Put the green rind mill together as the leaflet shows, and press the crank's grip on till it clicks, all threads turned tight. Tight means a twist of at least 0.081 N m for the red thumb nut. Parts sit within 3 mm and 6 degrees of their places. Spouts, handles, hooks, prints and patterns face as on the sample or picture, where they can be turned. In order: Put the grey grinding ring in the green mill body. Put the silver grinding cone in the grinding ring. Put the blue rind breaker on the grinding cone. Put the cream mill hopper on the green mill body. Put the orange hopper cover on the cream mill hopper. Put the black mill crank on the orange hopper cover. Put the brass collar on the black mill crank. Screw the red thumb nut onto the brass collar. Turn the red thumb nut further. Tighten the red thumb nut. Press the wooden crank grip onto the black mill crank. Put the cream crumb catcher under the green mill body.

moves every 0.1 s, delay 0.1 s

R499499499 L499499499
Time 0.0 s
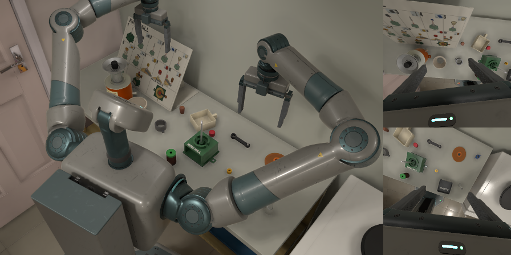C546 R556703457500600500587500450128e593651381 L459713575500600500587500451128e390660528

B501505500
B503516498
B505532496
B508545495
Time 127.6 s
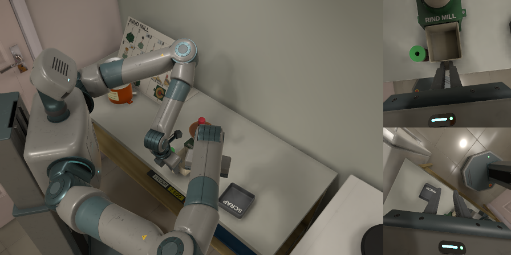C546 R511741411500600506403498525037e492675325 L482795471521595523574500433012e492689525

hold
hold
L499499501
L500499502500501500500
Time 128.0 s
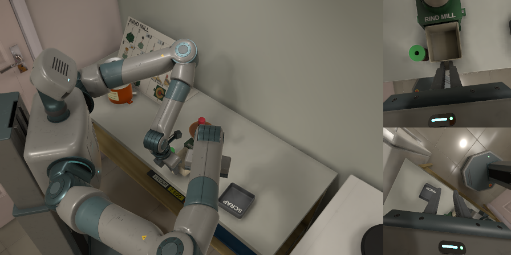C546 R511741411500600506403498525037e492675325 L482795471521595523574500432012e492688525

L502499504
L503499506
hold
L501499503
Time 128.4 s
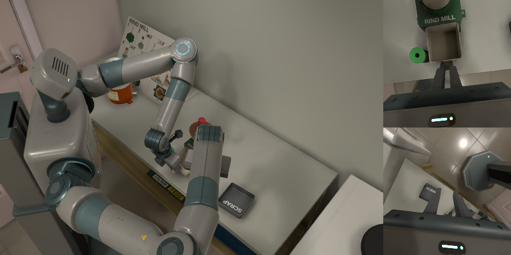C546 R511741411500600506403498525037e492675325 L483795472521595522573500432012e492688526

hold
hold
hold
L505499508
L512499515
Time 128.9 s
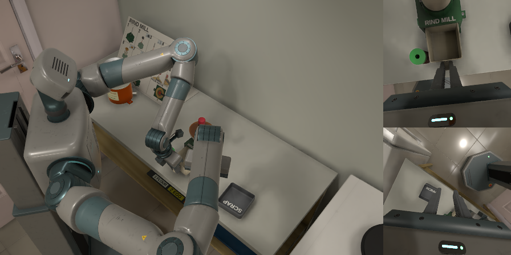C546 R511741411500600506403498525037e492675325 L483795472521595523573500432012e492688527

L519499522
L522499526e491495530
L523499528e489495531
L523499527e489495530
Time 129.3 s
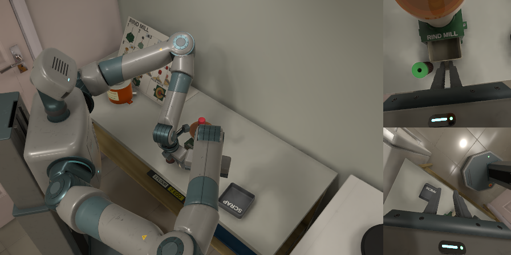C546 R511741411500600506403498525037e492675325 L492795481521595522573500432012e488687538

L519499522e491498524
L514499517e494498516
L509500512
L506500508
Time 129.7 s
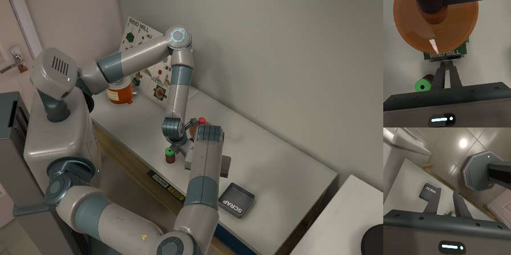C546 R511741411500600506403498525037e492675325 L497795487521595522573500432012e486686544

L503500505
L501499503500500500512
hold
hold
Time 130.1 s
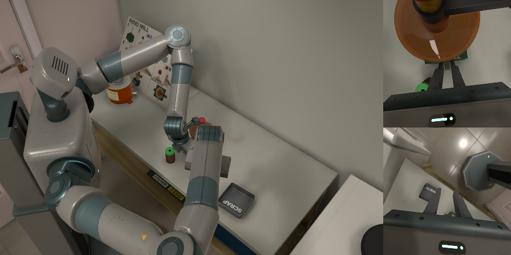C546 R511741411500600506403498525037e492675325 L499795489521595522573500432024e485686546

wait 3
L497491498
L495480496
L491465493
L485455491
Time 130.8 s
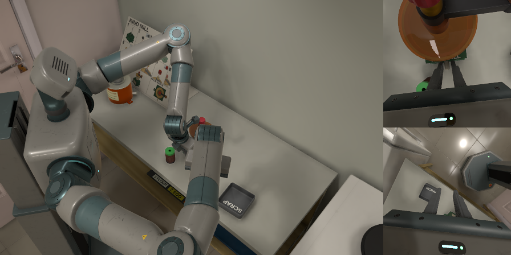C546 R511741411500600506403498525037e492675325 L498791488521595522573500432024e484682546

L478447490e486459496
L472443491e483455496
L468442491e480454497
L466442492e478455498
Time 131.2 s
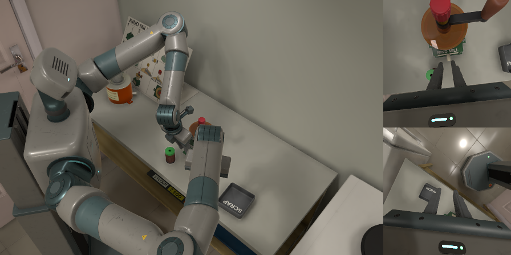C546 R511741411500600506403498525037e492675325 L490772484521595522573500432024e478666544

L466445493e476458498
L469449494e476462499
L475460495
L482472497
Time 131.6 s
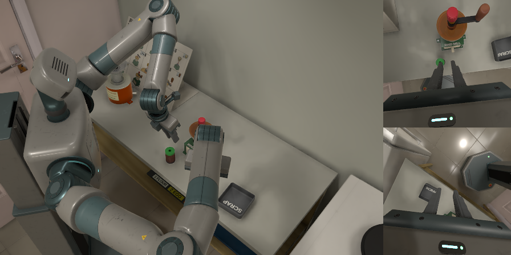C546 R511741411500600506403498525037e492675325 L479753482521595522573499432024e470652543

L490485499
L495493500
hold
hold
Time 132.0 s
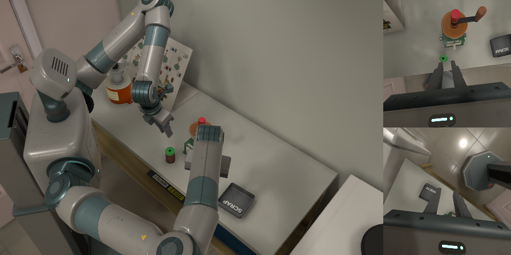C546 R511741411500600506403498525037e492675325 L476748481521595522573500432024e468649543

hold
hold
hold
hold
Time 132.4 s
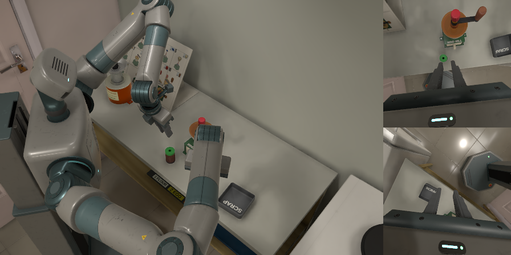C546 R511741411500600506403498525037e492675325 L476747481521595522573500432024e468649543

hold
hold
hold
hold
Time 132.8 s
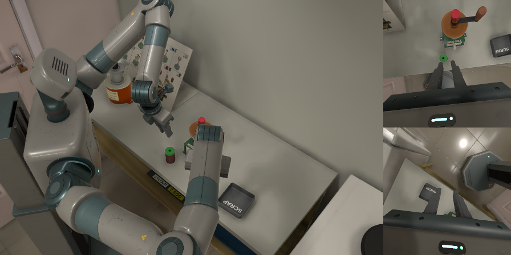C546 R511741411500600506403498525037e492675325 L476747481521595522573500432024e468649543

done
